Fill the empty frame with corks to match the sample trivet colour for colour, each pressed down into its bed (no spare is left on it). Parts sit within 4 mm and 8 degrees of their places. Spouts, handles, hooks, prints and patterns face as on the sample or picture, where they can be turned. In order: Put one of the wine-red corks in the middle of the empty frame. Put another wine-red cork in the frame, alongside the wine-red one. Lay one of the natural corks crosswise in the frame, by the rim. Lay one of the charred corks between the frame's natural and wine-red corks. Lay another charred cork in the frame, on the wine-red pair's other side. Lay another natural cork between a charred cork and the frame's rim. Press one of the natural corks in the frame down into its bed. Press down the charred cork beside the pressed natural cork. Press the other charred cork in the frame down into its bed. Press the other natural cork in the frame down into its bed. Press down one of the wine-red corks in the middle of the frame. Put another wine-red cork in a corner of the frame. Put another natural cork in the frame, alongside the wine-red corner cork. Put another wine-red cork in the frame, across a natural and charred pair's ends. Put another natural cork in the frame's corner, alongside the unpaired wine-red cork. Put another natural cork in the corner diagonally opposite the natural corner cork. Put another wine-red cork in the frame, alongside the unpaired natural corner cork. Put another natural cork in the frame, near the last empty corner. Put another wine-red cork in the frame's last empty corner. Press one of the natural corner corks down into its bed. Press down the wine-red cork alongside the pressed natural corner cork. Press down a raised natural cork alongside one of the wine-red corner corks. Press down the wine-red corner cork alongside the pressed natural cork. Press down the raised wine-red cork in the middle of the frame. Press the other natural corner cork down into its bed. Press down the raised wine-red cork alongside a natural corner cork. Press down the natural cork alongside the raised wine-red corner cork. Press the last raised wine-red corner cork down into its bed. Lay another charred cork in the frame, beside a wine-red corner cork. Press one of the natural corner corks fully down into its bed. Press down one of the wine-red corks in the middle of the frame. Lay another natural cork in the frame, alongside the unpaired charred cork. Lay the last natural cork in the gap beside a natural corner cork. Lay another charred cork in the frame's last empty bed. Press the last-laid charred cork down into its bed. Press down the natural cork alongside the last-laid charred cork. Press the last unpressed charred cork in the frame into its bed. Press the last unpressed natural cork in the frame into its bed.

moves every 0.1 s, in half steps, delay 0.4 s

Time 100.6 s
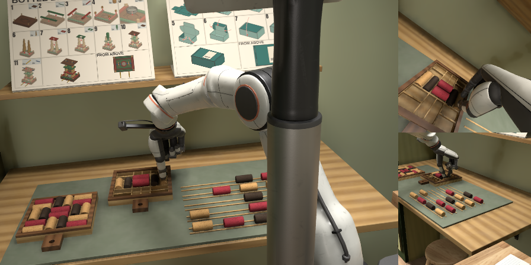C522 R463644538500600501489499599000t521551676i523582678m509562605r486557594l470556584e526553422

R503468497
R503478497
hold
hold
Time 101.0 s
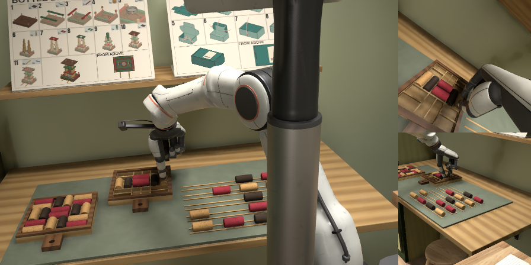C522 R463642538500600500490500599000t521551677i523582678m509562605r486557594l470556584e526553421

R501494498500486500500t500495500i499506500
R501492498502472501500t500489500i498511500
R501488498501468503500t500485500i498516500
R499486497501464503500t500483500i499518500
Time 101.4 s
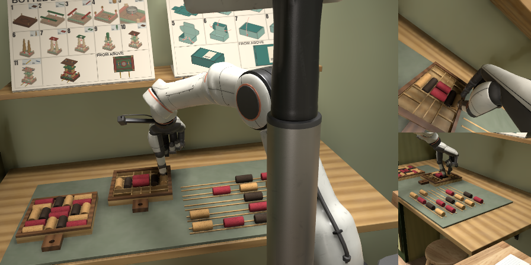C522 R463640538500600500489500599000t521551677i523582678m509562605r486557594l470556584e527552421

R495486496501462503500t500482500i500518500
R493488495501462503500t500487500i500513500
R491490495501462503500
R489492494501464503500i500502500
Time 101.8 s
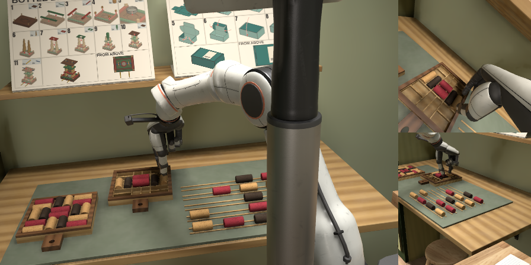C522 R463638538500600500470500595019t521538677i521595678m509562605r486557594l470556584e529551420

R489494494501464503500
R489494494501462503500
R489494494501462503500
R489496494501464504500
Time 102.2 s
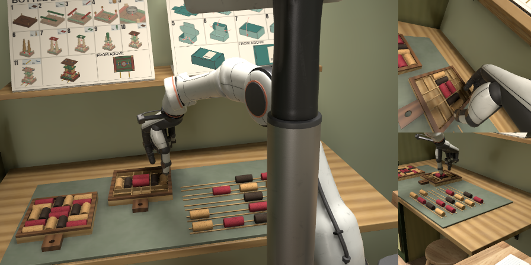C522 R460636537499600502441498581042t521523677i521611678m509562605r486557594l470556584e531552422

R488496491501464504500
R488498493501462503500
R489500494499462502500
R489500494499464502500
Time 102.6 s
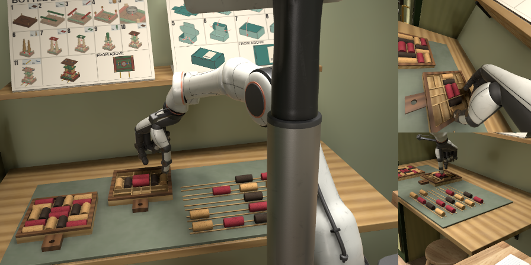C522 R457636536498600503421497561042t521523677i521611678m509562605r486557594l470556584e531553425

R489500494499464502500
R489502494499462502500
R489506494501462503500
R489506494501464503500
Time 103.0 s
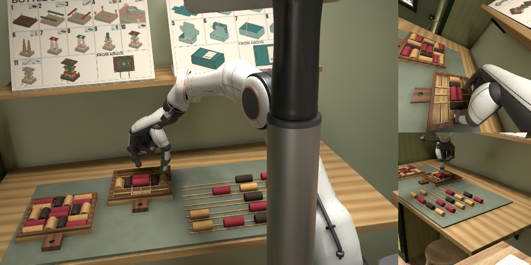C522 R454636535497600503408496540042t521523677i521611678m509562605r486557594l470556584e530556430

R491504495499468502500
R493504495499470502500
R495504496500476500500
R498504495498484499500
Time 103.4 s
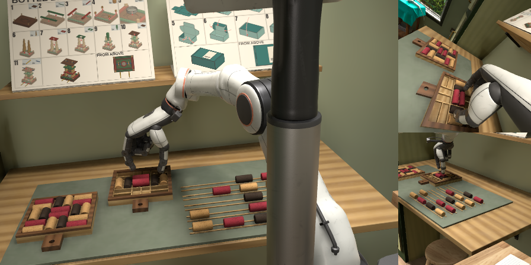C522 R451637534495600503401495512042t521523677i521611678m509562605r486557594l470556584e528561437

R499516496498492499500
R501530498
R501530498499500502500
R503522499
